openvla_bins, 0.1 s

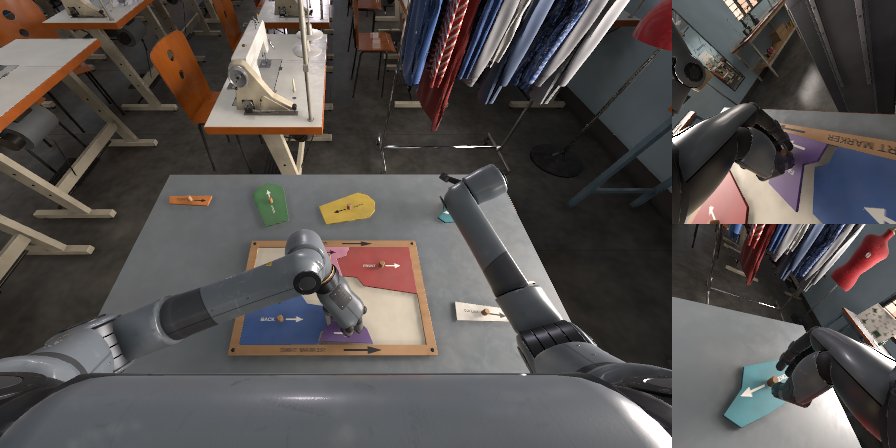R 398 -65 785, 2 53 85, 65 -65 39, 19, tips 16 29 124, 25 64 125, 6 65 125, -13 41 67. L 14 230 586, 2 58 82, -76 -52 39, 4, tips 17 -36 123, 24 -56 124, 6 -56 123, -14 -43 56. Base. Head 0 56. Camera 663, 0 -56 -83

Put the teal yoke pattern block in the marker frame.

128 129 129 128 128 128 48 128 128 128 128 128 128 128 128 128 128 128 128 127 129 129 126 129 123 0 128 128 128 128 128 128 128 128 128 128 128 128 128 128 128 128 128
